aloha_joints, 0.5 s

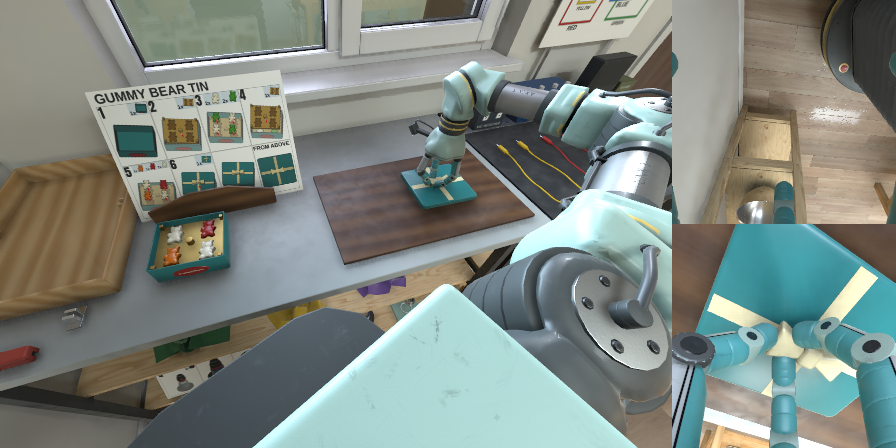R joints 105 88 -111 94 -121 101 -95, 361 -585 52, 0 0 -100, -36 -93 0, 13, tips 0 -13 145, 13 7 145, -13 7 146. L joints 36 117 -33 139 -99 93 -69, 223 429 169, 0 0 -100, 30 -95 0, 142, tips 0 82 147, 71 -41 147, -71 -41 147. Torso joints 354. Base. Head -37 50. Camera 84 -47 524, 51 -39 -77, -61 -80 0
[0.624, 2.038, -0.573, 2.426, -1.725, 1.619, -1.198, 1.00, 0.000, 0.082, 0.147, 0.071, -0.041, 0.147, -0.071, -0.041, 0.147, 1.834, 1.537, -1.939, 1.633, -2.114, 1.766, -1.656, 0.09, 0.000, -0.013, 0.145, 0.013, 0.007, 0.145, -0.013, 0.007, 0.146, 0.354, 0.000, 0.000, 0.000, -0.652, 0.875]

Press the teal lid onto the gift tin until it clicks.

[0.623, 2.037, -0.575, 2.426, -1.727, 1.617, -1.198, 1.00, 0.000, 0.082, 0.147, 0.071, -0.041, 0.147, -0.071, -0.041, 0.147, 1.917, 1.499, -1.842, 1.713, -2.203, 2.013, -1.660, 0.00, 0.000, 0.005, 0.133, -0.012, -0.007, 0.127, 0.013, -0.007, 0.127, 0.355, 0.000, 0.000, 0.000, -0.651, 0.875]
